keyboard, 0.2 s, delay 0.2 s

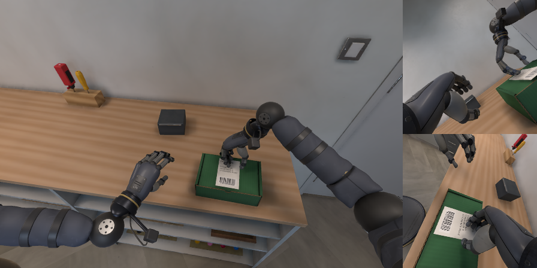R 117 520 373, 16 97 -20, -88 23 42, 32, tips 15 24 125, 21 69 126, 3 73 127, -12 69 122, -28 72 109. L -109 487 331, 34 61 71, -27 79 -55, 50, tips 15 -14 125, 21 -79 126, 4 -80 126, -12 -80 122, -27 -81 109. Base. Camera 618, 0 70 71, 100 0 0

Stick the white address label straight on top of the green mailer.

R> a3 f4 s14 middle 1 -11 -3
